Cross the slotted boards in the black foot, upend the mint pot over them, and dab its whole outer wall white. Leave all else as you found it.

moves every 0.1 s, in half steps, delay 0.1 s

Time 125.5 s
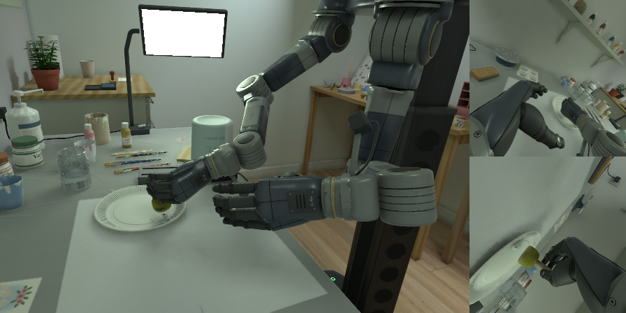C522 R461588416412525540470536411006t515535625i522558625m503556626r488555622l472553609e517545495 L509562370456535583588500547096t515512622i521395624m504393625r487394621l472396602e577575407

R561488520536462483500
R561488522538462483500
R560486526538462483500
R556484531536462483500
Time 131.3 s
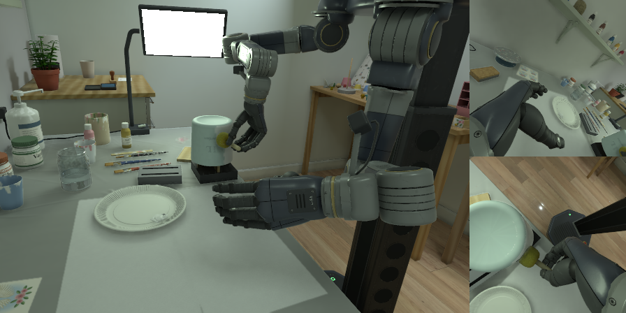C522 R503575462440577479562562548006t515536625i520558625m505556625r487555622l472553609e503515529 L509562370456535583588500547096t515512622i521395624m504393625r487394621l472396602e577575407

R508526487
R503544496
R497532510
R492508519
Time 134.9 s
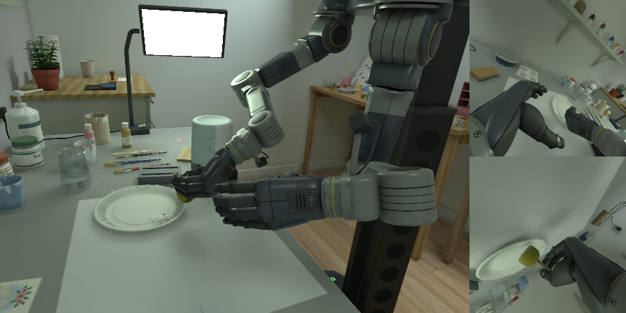C522 R471587418408525529491558419006t515536625i520558625m503556626r487554621l472553609e514542499 L509562370456535583588500547096t515512622i521395624m504393625r487394621l472396602e577576407

R442506489458534520500
R445510493460532517500
R457518497467526512500
R474528501477516509500
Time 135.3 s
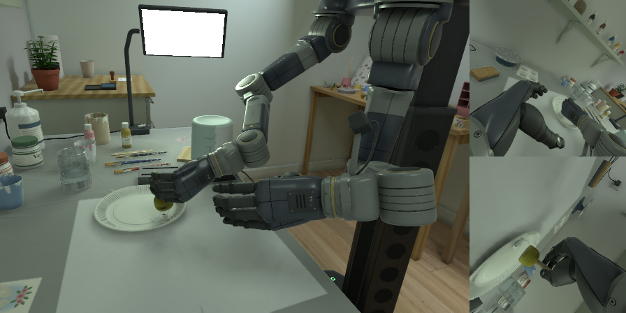C522 R459589416414525544463530412006t515536625i520558625m503556626r487554621l472553609e518544491 L509562370456535583588500547096t515512622i521395624m504393625r487394621l472396602e577575407

R488534504489508506500
R497532504
R500520502
hold
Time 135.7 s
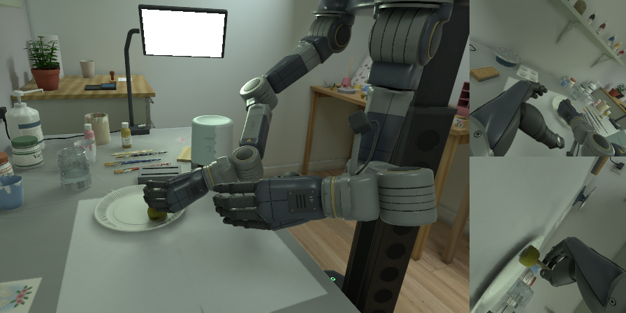C522 R457596416416526547457522412006t515536625i520558625m503556626r487554621l472553609e522546486 L509562370456535583588500547096t515512622i521395624m504393625r487394621l472396602e577575407

hold
Rt501519492
hold
hold
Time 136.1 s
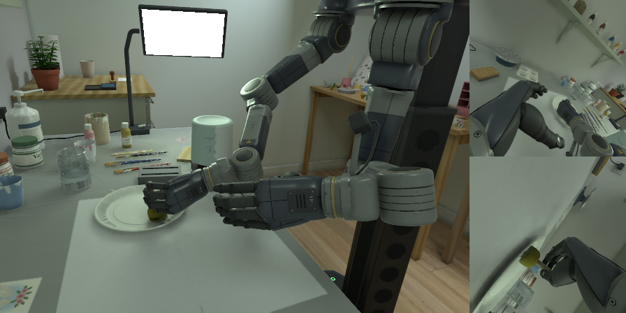C522 R457596416416526547458522412006t515535624i520558625m503556626r487554621l472553609e522546486 L509562370456535583588500547096t515512622i521395624m504393625r487394621l472396602e577575407

hold
hold
hold
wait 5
R502480502
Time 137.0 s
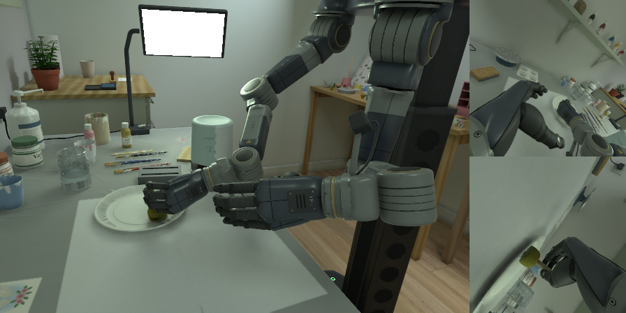C522 R457596416416526547458522412006t515535624i520558625m503556626r487554621l472553609e522546486 L509562370456535583588500547096t515512622i521395624m504393625r487394621l472396602e577575407

R504462503500498498500
R515458510509488493500
R530464514522478485500
R541476523532470480500e475490554
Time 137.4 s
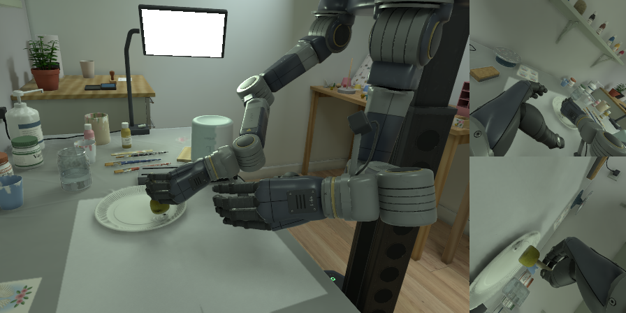C522 R459589417414527543464528411006t515535624i520558625m503556626r487554621l472553609e519545490 L509562370456534583588500547096t515512622i521395624m504393625r487394621l472396602e577575407

R548484528535466475500e475486556
R551488532537464473500e477484553
R551486534539464473500e478478545
R547484536539464473500e477472539
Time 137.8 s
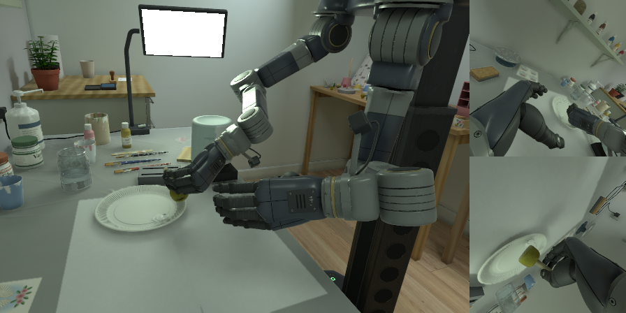C522 R470586423410535526499558419006t515535624i520558625m503556626r487554621l472553609e513542505 L509562370456534583588500547096t515512622i521395624m504393625r487394621l472396602e577575407

R545482538539464473500e478466533
R542478541539464473500
R538476541539464473500
R534474544539466473500
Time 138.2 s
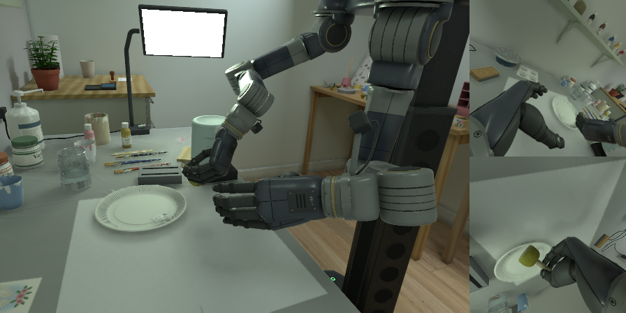C522 R479582430413547513532576443006t515535624i520558625m503556626r487554621l472553609e508534512 L509562370456535583588500547096t515512622i521395624m504393625r487394621l472396602e577575407

R532470544539466473500
R528468545539466471500
R524466547541466471500t501519494m501496498
R522464548541466471500
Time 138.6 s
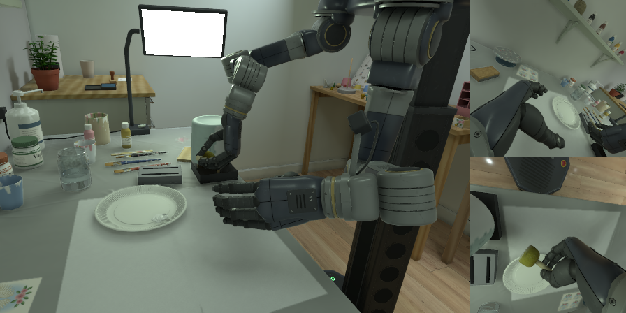C522 R486576440421562507559578478006t515535624i520558625m504556626r487554621l472553609e504526514 L509562370456535583588500547096t515512622i521395624m504393625r487394621l472396602e577575407

R520462546539468473500
R517466540535472475500
R512472533527478478500
R507482519517488488500
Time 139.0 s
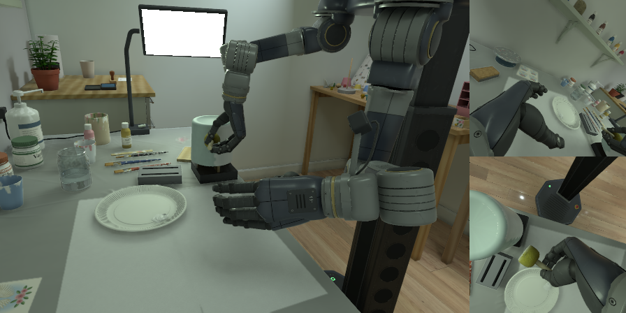C522 R489570448433574507574567511006t515535625i520558625m504556626r487554621l472553609e502519513 L509562370456535583588500547096t515512622i521395624m504393625r487394621l472396602e577575407

hold
R502500502502500500500
R502500502
hold
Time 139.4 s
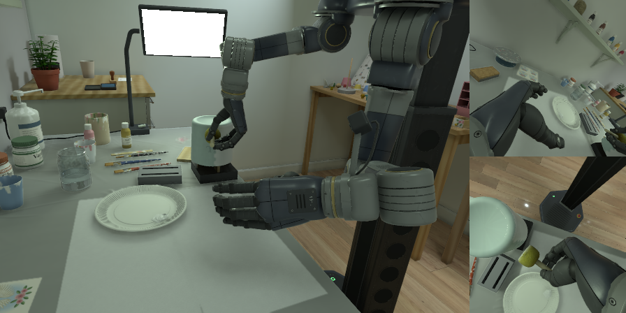C522 R490569449434575508575565515006t515535625i520558625m504556626r487554621l472553609e502518512 L509562370456535583588500547096t515512622i521395624m504393625r487394621l472396602e577575407

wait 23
R501498506
R499498526500498498500
R500500544
R500500544e502498544
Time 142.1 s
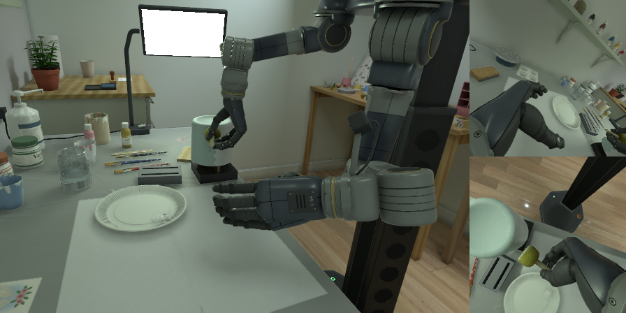C522 R489569452434575508575564515006t515535625i520558625m504556626r487554621l472553609e502519517 L509562370456534583588500547096t515512622i521395624m504393625r487394621l472396602e577575407

R500500532
R501498508
R502502488500500500500
R502524486
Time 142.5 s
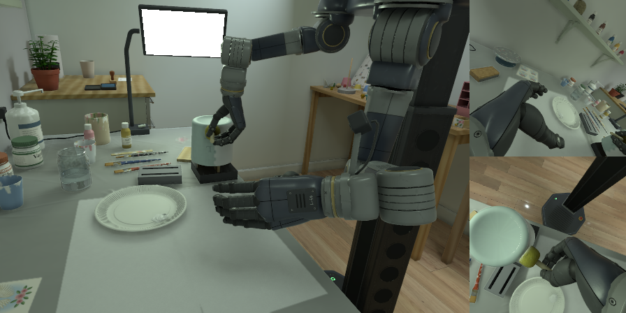C522 R489569457434575507575564515006t515535625i520557625m504556626r487554621l472553609e502518520 L509562370456535583588500547096t515512622i521395624m504393625r487394621l472396602e577575407

R501544496
R502534512
R501510522
R503498506
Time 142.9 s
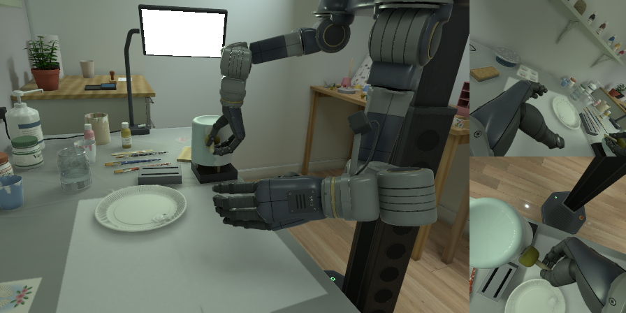C522 R489576457434575508575564515006t515535625i520557625m504556626r487554621l472553609e503522521 L509562370456535583588500547096t515512622i521395624m504393625r487394621l472396602e577575407

R504502487
R502524486t501520493i500488496
R501544496
R502532512
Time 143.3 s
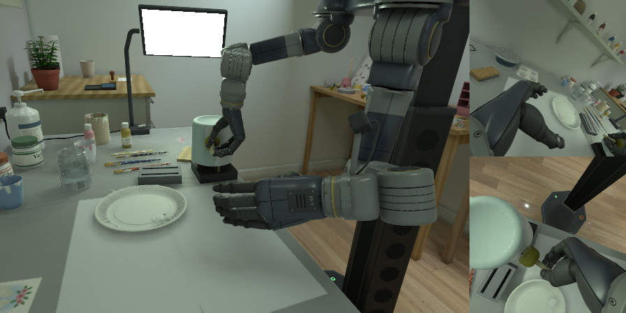C522 R489579455435575508575564515006t515535625i521558626m504556626r487554621l472553609e504524519 L509562370456535583588500547096t515512622i521395624m504393625r487394621l472396602e577575407

R501508522
R501498508
R502502488
R502524484e500504484
